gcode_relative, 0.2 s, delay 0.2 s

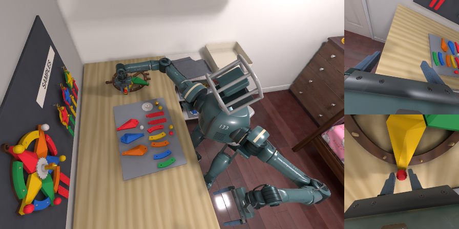R 253 -695 34, 0 0 -100, -89 46 0, 36. L 413 294 213, 63 -45 -64, -49 -86 12, 110. Base. Camera 699 227 1077, -43 -41 -81, -73 68 5

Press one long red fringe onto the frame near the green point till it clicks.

T1 G91 G1 X0.2 Y0.2 Z5.5
